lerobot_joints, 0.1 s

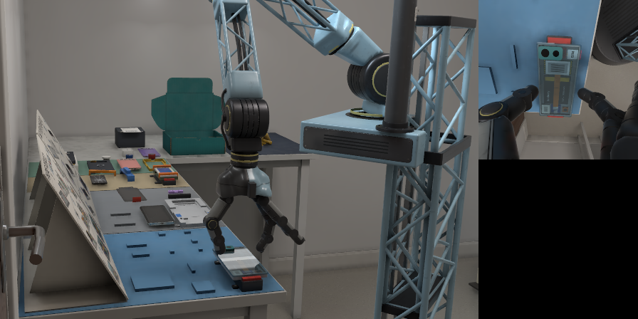R joints -43 50 44 122 -66 36 -93, 159 532 872, 0 1 -100, -66 -75 -1, 70, tips 0 -47 176, 30 125 157, 0 45 178, -30 125 157. Torso joints 574. Base. Camera -504 1652 1336, 50 -84 -21, -85 -52 3
{"j1.pos": -43.1, "j2.pos": 50.3, "j3.pos": 44.3, "j4.pos": 122.0, "j5.pos": -65.9, "j6.pos": 35.9, "j7.pos": -93.1, "grip.pos": 46, "thumb_x.pos": 0.0, "thumb_y.pos": -47.3, "thumb_z.pos": 175.8, "index_x.pos": 30.3, "index_y.pos": 124.5, "index_z.pos": 157.0, "middle_x.pos": 0.0, "middle_y.pos": 45.5, "middle_z.pos": 178.0, "ring_x.pos": -30.3, "ring_y.pos": 124.9, "ring_z.pos": 156.9, "t1.pos": 574.2, "forward.pos": 0.0, "left.pos": 0.0, "turn_left.pos": 0.0}

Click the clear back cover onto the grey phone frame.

{"j1.pos": -41.3, "j2.pos": 48.2, "j3.pos": 47.0, "j4.pos": 122.4, "j5.pos": -62.7, "j6.pos": 37.7, "j7.pos": -95.5, "grip.pos": 59, "thumb_x.pos": 0.0, "thumb_y.pos": -59.4, "thumb_z.pos": 175.8, "index_x.pos": 30.3, "index_y.pos": 124.7, "index_z.pos": 157.2, "middle_x.pos": 0.0, "middle_y.pos": 57.1, "middle_z.pos": 178.0, "ring_x.pos": -30.3, "ring_y.pos": 124.2, "ring_z.pos": 156.3, "t1.pos": 574.3, "forward.pos": 0.0, "left.pos": 0.0, "turn_left.pos": 0.0}
